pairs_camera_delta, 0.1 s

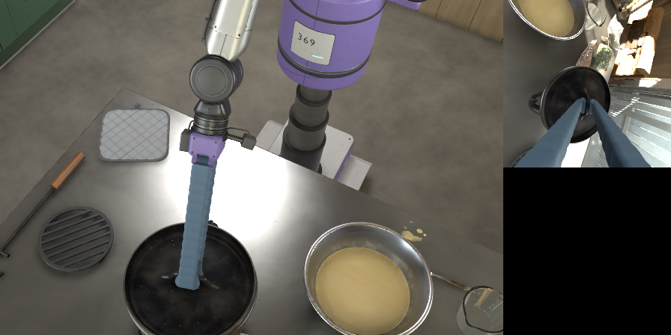R -125 214 1230, -15 92 36, -13 34 -93, 9. Camera 1343, 6 -58 -81

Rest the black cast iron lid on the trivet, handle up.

position x=+0 y=-3 z=-8 rotation rx=-0.2 ry=+0.0 rz=+0.0 grip=-9
